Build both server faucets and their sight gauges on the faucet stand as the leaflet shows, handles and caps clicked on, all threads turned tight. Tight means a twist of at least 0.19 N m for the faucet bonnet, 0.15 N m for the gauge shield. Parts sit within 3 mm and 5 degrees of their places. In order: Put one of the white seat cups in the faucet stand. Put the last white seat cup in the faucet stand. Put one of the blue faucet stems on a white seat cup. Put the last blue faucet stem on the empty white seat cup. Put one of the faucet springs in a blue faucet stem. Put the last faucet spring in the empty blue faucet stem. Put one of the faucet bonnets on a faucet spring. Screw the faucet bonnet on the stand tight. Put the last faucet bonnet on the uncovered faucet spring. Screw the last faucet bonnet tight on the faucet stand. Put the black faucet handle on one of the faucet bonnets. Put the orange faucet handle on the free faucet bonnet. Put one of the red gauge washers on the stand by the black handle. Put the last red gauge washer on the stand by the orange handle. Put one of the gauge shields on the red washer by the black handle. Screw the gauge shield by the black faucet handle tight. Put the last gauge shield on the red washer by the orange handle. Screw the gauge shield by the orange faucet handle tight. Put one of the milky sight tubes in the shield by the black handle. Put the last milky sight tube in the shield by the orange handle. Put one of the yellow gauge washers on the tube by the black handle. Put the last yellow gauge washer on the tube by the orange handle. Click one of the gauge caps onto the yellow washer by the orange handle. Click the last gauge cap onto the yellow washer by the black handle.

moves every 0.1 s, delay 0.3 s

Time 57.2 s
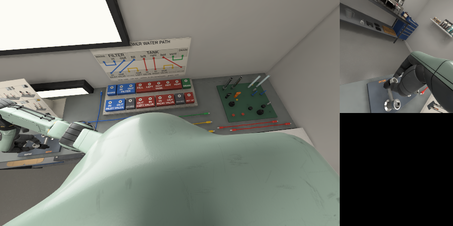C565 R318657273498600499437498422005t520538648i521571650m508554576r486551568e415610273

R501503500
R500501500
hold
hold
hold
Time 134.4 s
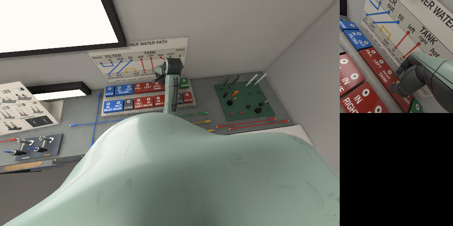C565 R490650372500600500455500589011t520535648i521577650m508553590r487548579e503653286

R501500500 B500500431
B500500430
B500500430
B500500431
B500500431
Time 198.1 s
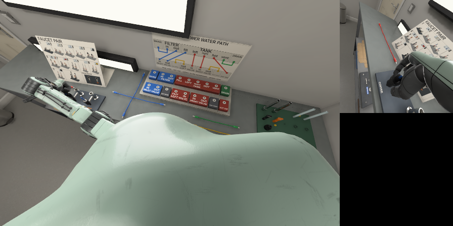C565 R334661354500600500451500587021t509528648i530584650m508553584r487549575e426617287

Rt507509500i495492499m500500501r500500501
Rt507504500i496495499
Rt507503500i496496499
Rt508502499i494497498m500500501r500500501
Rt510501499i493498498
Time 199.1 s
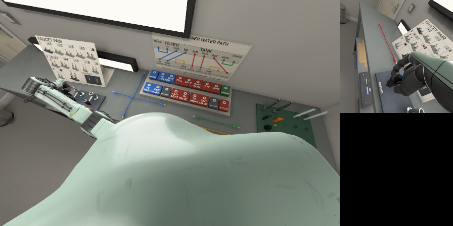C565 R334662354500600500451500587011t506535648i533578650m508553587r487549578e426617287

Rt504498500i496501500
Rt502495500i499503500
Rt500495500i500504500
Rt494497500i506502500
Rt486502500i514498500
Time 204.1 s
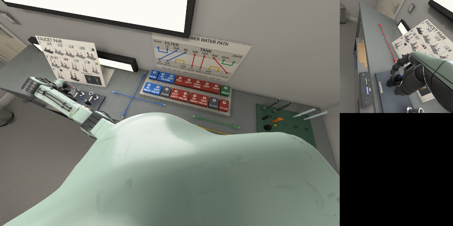C565 R334661354500600500451500587013t499534649i540578651m508553587r487549578e426617287

Rt507503500i496496499
Rt508502500i495497499
Rt509501500i493498499
R500500500t511501499i492499498
Rt512501499i490498498
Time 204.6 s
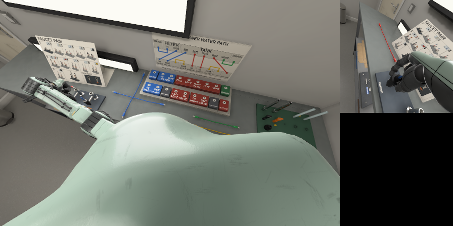C565 R334661354500600500451500587004t500540648i539573650m508553587r487549578e426617287

Rt513503499i491497498
Rt512504499i492495499
Rt510506499i494494499
Rt505499500i496501500
Rt502496500i498503500
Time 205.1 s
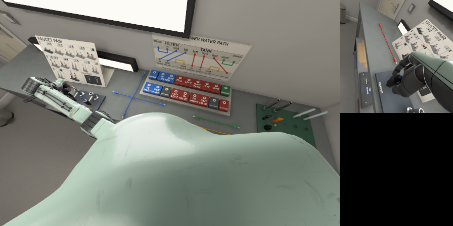C565 R334662354500600500451500587015t511532649i527581650m508553587r487549578e426617287

Rt501495499i500504499
Rt496497499i504503499
Rt488501500i512499500
Rt481507500i517494500
Rt482510500i517490500
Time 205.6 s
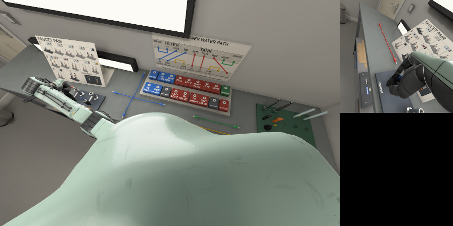C565 R333661354500600500451500587021t519528649i520584650m508553587r487549578e426617287

Rt491510500i509491500
Rt500509500i501492500
Rt506509500i495492499
Rt506508500i494492499
Rt507504500i496496499
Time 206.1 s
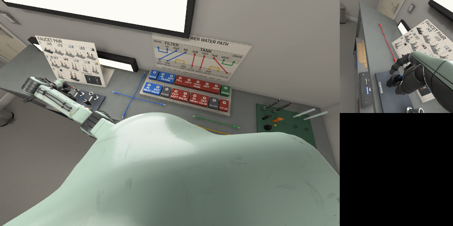C565 R334661354500600500451500587010t497535649i542577650m508553587r487549578e426617287

Rt507502500i495497499
Rt509501499i494498498
Rt511501499i493499498
Rt512502499i492498498
Rt513503499i491497499
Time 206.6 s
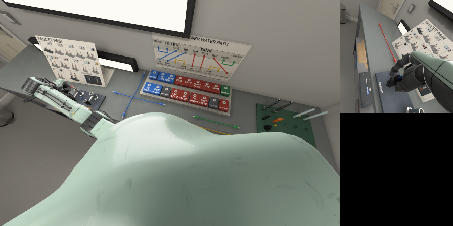C565 R334661354500600500451500587005t501539649i538574651m508553587r487549578e426617288

Rt512504499i491496499
Rt511505498i493495498
Ri495494498
Rt503497500i497502500
Rt501495500i499505500
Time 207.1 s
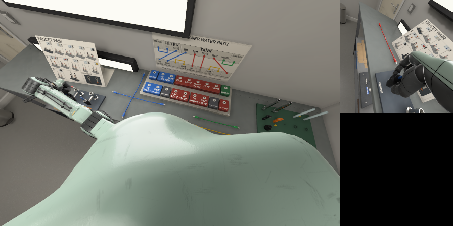C565 R334662354500600500451500587016t513532649i525581651m508553587r487549578e426617287

Rt498496500i502504500
Rt491499500i509501500
Rt483504500i516496500
Rt481509500i518491500
Rt487510500i512490500
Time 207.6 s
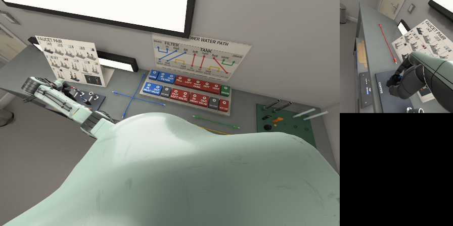C565 R333661354500600500451500587023t518527648i521585650m508553587r487549578e426617288

Rt497510500i504491500
Rt504509500i497492499
Rt507509499i495492498
Rt506505500i495495499
Rt507503500i496497499
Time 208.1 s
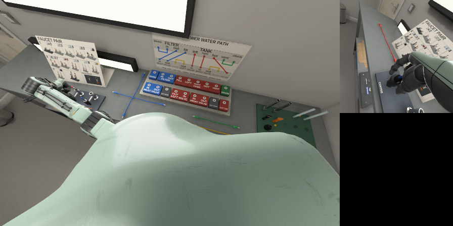C565 R333661354500600500451500587008t497537649i541575651m508553587r487549578e426617288

Rt508502500i495498499
Rt510501499i493499498
Rt511501499i491499498
Rt512502499i491498498
Rt512504499i491497499
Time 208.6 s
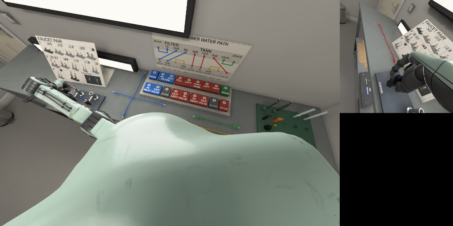C565 R334662354500600500451500587006t502538649i537574651m508553587r487549578e426617288

Rt511505499i492495499
Rt509506499i494494499
Rt504498500i496501500
Rt502495500i499504500
Ri501504499
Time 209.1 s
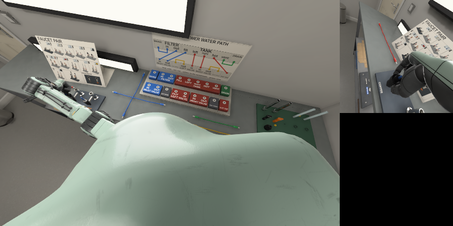C565 R334662354500600500451500587016t515532649i523582651m508553587r487549578e426617287

Rt494497499i506502499
Rt486502499i514498500
Rt481508500i518493501
Rt483510500i515490500
Rt493510500i507491500
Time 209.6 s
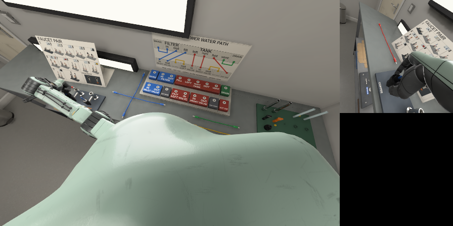C565 R333661354500600500451500587023t518527649i522585650m508553587r487549578e426617288

Rt501510500i499492499
Rt506509500i495492499
Rt507505500i495494499
Rt507504500i496496499
Rt508502500i495497499
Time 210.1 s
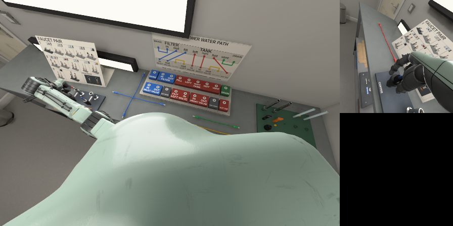C565 R333661354500600500451500587005t498539649i541574650m508553587r487549578e426617288

Rt509502499i494498498
Rt511501499i492499498
Rt512502499i491498498
Rt513503499i491497499
Rt512504499i492496499
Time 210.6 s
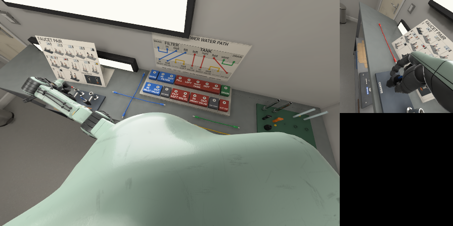C565 R333661354500600500451500587008t502537649i536575651m508553587r487549578e426617287

Rt510505499i493495499
Rt505499500i495501500
Rt503497500i498503500
Rt502495500i500505500
Rt497496499i503503499
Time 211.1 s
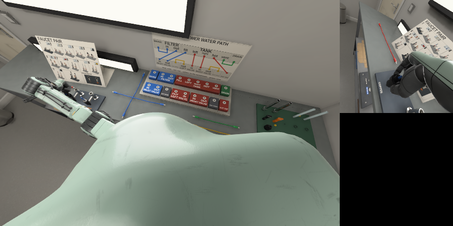C565 R334662354500600500451500587016t516532649i522582651m508553587r487549578e426617287

Rt489500500i510500500
Rt482506500i517494500
Rt482510500i518490500
Rt489510499i511490499
Rt498509499i502492499
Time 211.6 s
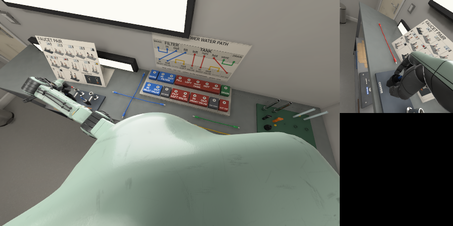C565 R333661354500600500451500587023t514527649i524586650m508553587r487549578e426617287

Rt505509500i496492499
Rt506508500i494492499
Rt507504500i496496499
Rt507503500i496497499
Rt508501500i494498499
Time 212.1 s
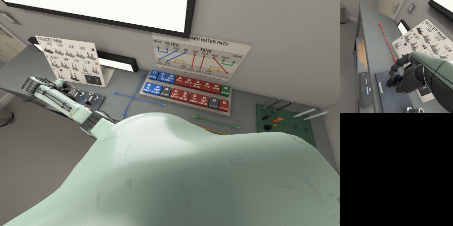C565 R334661354500600500451500587004t499540648i540573650m508553587r487549578e426617288

Rt510501500i493499499
Rt512501499i492499498
Rt513502499i491498498
Rt513504499i491496499
Rt511505499i492495499
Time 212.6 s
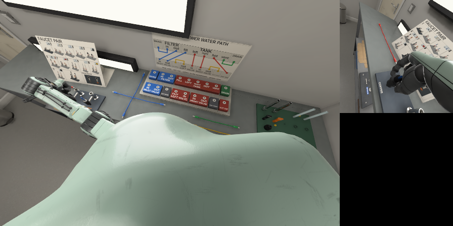C565 R333661354500600500451500587009t503536649i535576651m508553587r487549578e426617288

Rt509506499i495494499
Rt504498499i497502499
Rt502495499i499504499
Rt499495500i501504500
Rt492498500i507502500
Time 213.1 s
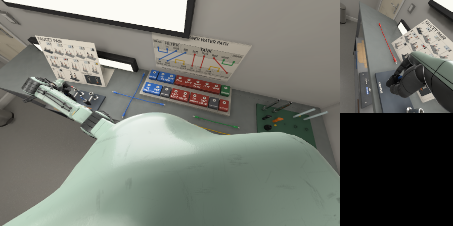C565 R334662354500600500451500587016t518532649i521582651m508553587r487549578e426617287

Rt484503500i515497500
Rt481509500i518492500
Rt486511500i514490500
Rt494510500i505491500
Rt502509500i498492499
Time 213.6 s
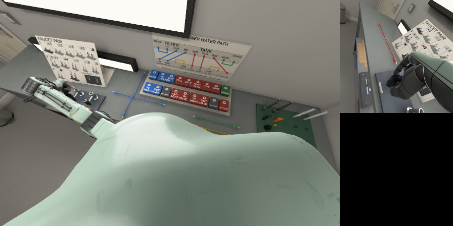C565 R333661354500600500451500587022t511528648i529585650m508553587r487549578e426617288

Rt506508500i494492499
Rt507505500
Rt507503500i496496499
Rt508502500i495497499
Rt510501499i494499498
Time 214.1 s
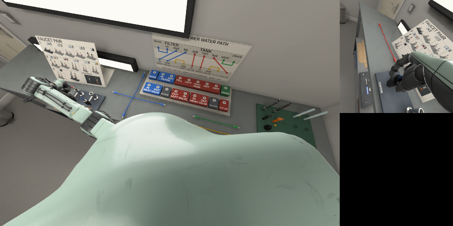C565 R334661354500600500451500587003t499540649i539573650m508553587r487549578e426617288

Rt511501499i492499498
Rt512502499i491498498
Rt513503499i491497499
Rt512505499i492496499
Rt510506499i494495499
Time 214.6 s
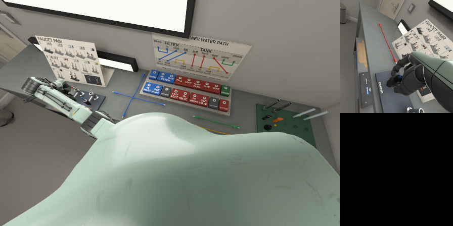C565 R334662354500600500451500587011t505535648i533578650m508553587r487549578e426617287

Rt505499500i496501500
Rt502496500i498504500
Rt501495499i500505499
Rt496497499i504503499
Rt488501500i512499500
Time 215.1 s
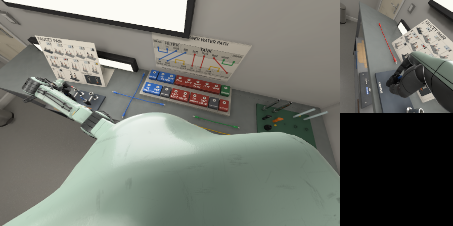C565 R334662354500600500451500587017t518531649i521582651m508553587r487549578e426617287

Rt481507500i517493500
Rt482510500i517490500
Rt490510500i509491500
Rt500509500i501492500
Rt506509500i495491499
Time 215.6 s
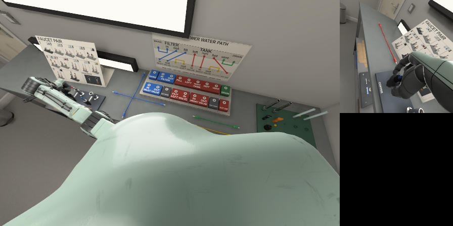C565 R333661354500600500451500587020t507529649i533584650m508553587r487549578e426617287

Rt507508500i495492499
Rt507504500i496496499
Rt507502500i495497499
Rt509501499i494498498
Rt510501499i492499498
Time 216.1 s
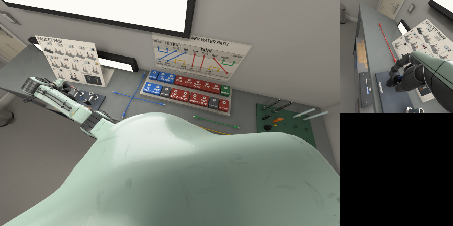C565 R334661354500600500451500587003t499540649i539572650m508553587r487549578e426617288

Rt512502499i491499498
Rt513503499i491498498
Rt512504499i491496499
Rt511505499i493495499
hold
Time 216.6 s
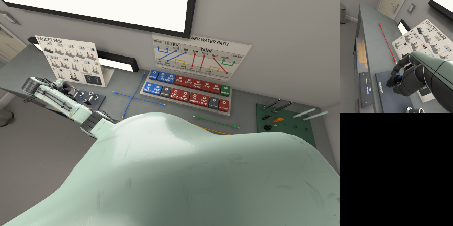C565 R334662354500600500451500587012t507534648i531579650m508553587r487549578e426617287

Rt503497500i498502500
Rt501495500i499505500
Rt499495500i502504500
Rt491498500i509501500
Rt483504500i516496500
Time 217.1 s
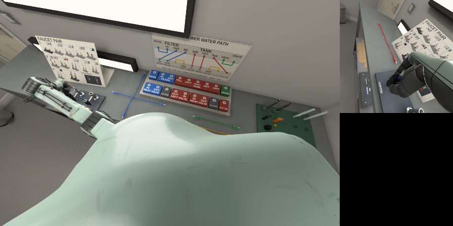C565 R334662354500600500451500587017t518531649i520582650m508553587r487549578e426617287

Rt481510500i518491500
Rt487511499i512490499
Rt496510499i503491499
Rt504509500i497492499
Rt507508500i495492499
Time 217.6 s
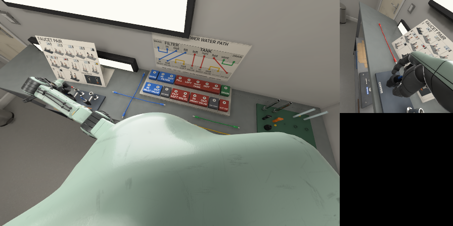C565 R333661354500600500451500587018t502530649i537582651m508553587r487549578e426617287

Rt507504500i496495499
Rt507503500i496497499
Rt508502500i494498499
Rt510501500i493499499
Rt512501499i492499498
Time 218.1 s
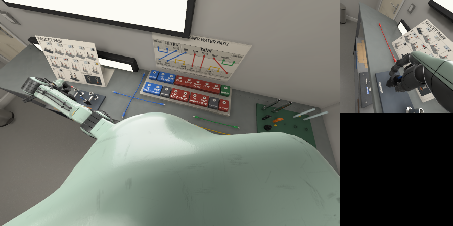C565 R333661354500600500451500587003t500540649i539572650m508553587r487549578e426617288

Rt512502499i491498498
Rt512503498i491497498
Rt511505499i492495499
Rt509506499i494494499
Rt505498500i497501500
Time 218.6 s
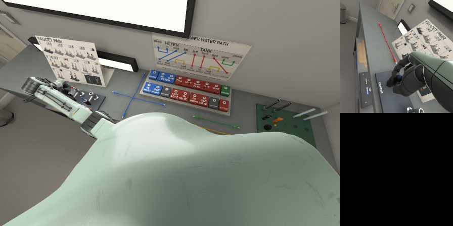C565 R334662354500600500451500587013t509534649i530579650m508553587r487549578e426617287

Rt502495500i499504500
Ri500505500
Rt494497500i506502500
Rt486502500i513498500
Rt481508500i518492500
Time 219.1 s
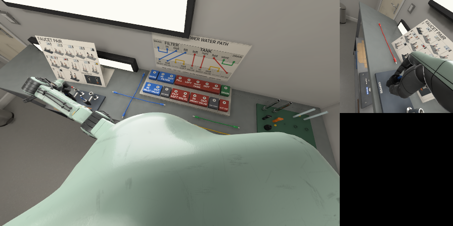C565 R334662354500600500451500587019t519530649i520584650m508553587r487549578e426617287

Rt483510500i515490500
Rt492510499i507491499
Rt501509499i499492499
Rt506509500i495492499
Rt507505500
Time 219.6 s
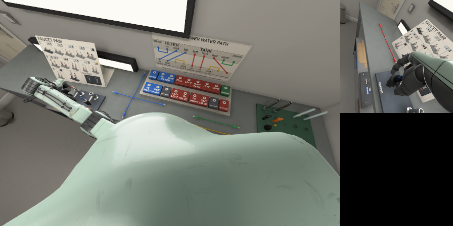C565 R333661354500600500451500587014t499533649i539579651m508553587r487549578e426617287

Rt507503500i496496499
Rt508502500i496497499
Rt509501500i494498498
Rt511501499i492499498
Rt512502499i491499498
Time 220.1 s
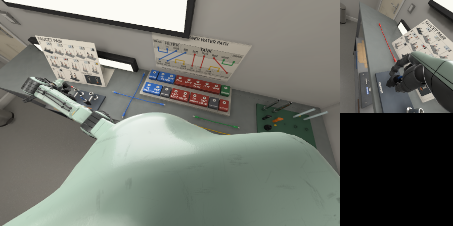C565 R333661354500600500451500587004t500540648i538573651m508553587r487549578e426617288

Rt513503499i491497499
Rt512504499i492496499
Rt510505499i493495499
Rt506506499
Rt503502499i498497499
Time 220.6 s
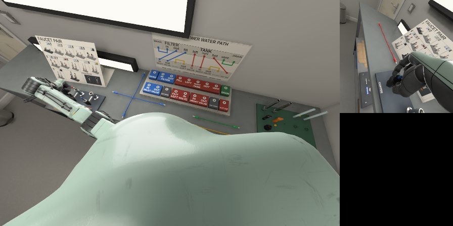C565 R334662354500600500451500587014t510533649i528580650m508553587r487549578e426617287

Rt502497500i500502500
Rt502495500i500505500
hold
hold
hold
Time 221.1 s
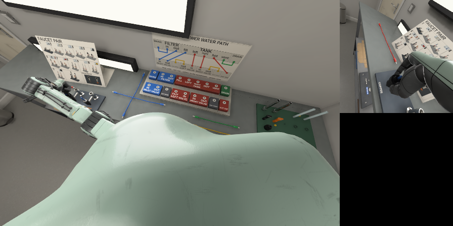C565 R334662354500600500451500587018t518531649i520583650m508553587r487549578e426617287

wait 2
Rt500499500i499500500m500500502r500499501
Rm499500502r500499502
Rt500502500i499497499
Rt500505500i500494500
Rt500505500i501494500
Rt500505500i501494500
Rt500504500i500499499
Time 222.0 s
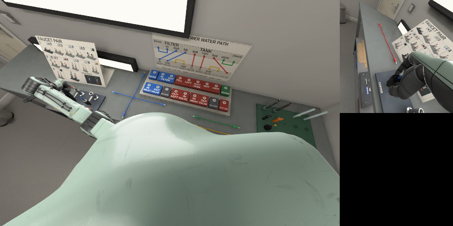C565 R334661354500600500451500587023t519527649i519586650m508553589r487548580e426617288

Rt500503499i500494499r500500499
Rt501505498i501492498m500500496r500500496
hold
Rm500500496r500500496
Rm500500496r500500497
Rr500500497
Rm500500496r500501497
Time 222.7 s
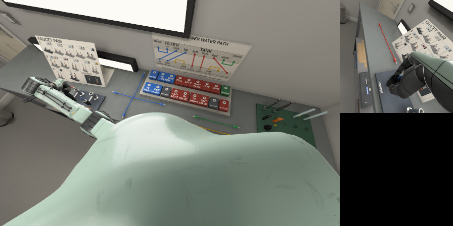C565 R334662354500600500451500587017t520531648i520582650m508553586r487548577e426617287

hold
hold
Rm500500498r500501498
hold
hold
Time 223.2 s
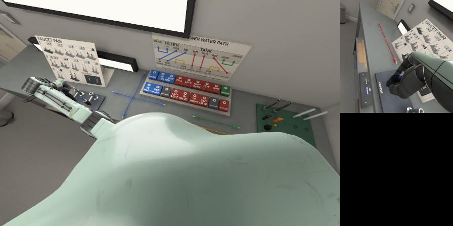C565 R334662354500600500451500587017t520531648i520582650m508553580r487549572e426617287

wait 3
Ri500496499m500500501r500500501
Rt500497500i500503500m500500502r500500502
Rt499495500i501505500m500500503r500499503
Rt493497500i507503500m500500504r500499503
Rt485502500i514498500r500500503
Rt481508500i518492500m500500503
Rt484510500i515490500r500500502
Rt493509500i506491500m500500502
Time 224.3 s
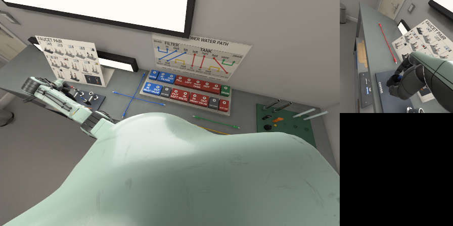C565 R333661354500600500451500587023t518527648i523586650m508553582r487549573e426617288

Rt502509500i499492499r500500502
Rt507509500i495492499m500500501
Rt507505500i495494499m500500501r500500501
Rt507503500i496496499
Rt508502500i495497499
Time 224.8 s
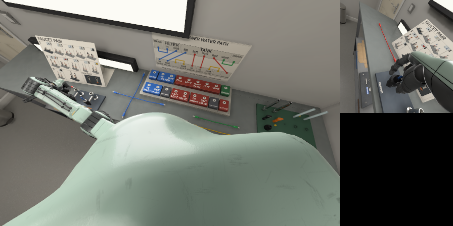C565 R334661354500600500451500587005t498539648i541574650m508553585r487549576e426617288

Rt509502499i493498498
Rt511502499i492499498m500500501
Rt512502499i491499498r500500501
Rt513503499i491497499
Rt512505499i492496499
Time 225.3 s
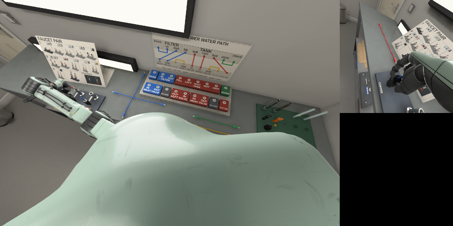C565 R333661354500600500451500587008t503537648i536575650m508553586r487549577e426617287

Rt510506498i493494498
Rt505499499i496501499
Rt503496500i498503500
Rt501495500i500504500
Rt497497500i504503500
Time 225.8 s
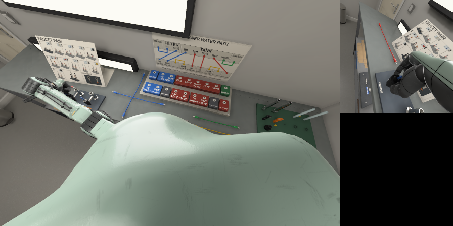C565 R334662354500600500451500587016t517532649i522582650m508553587r487549578e426617287

Rt488500500i511500500
Rt482506500i517494500
Rt482510500i517490500
Rt490510500i510490500
Rt499510499i501492499
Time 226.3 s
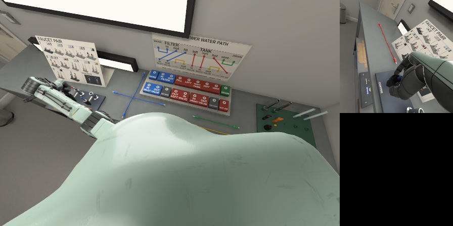C565 R333661354500600500451500587023t515527648i526586650m508553587r487549578e426617288

Rt505509500i495492499
Rt506508500i494493499
Rt506504500i496496499
Rt507503500i496497499
Rt509502499i495498498
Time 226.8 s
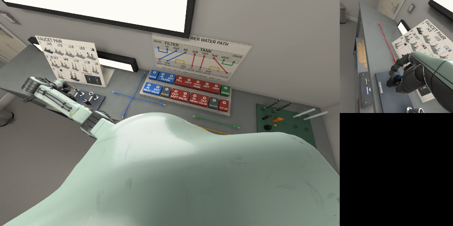C565 R334661354500600500451500587004t499540648i540573650m508553587r487549578e426617288

Rt511501499i493499498
Rt512501499i491499498
Rt513502499i491498499
Rt512504499i491496499
Rt511505499i493495499
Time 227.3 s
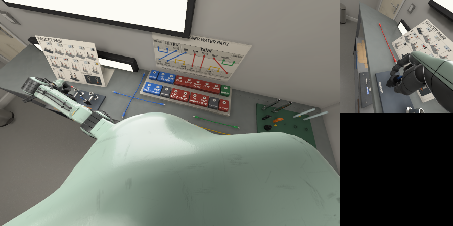C565 R334662354500600500451500587009t504536648i535576650m508553587r487549578e426617287

Rt509506498i495494498
Rt503498500i497502500
Rt501495500i499505500
Rt499495500i502504500
Rt492498500i508501500
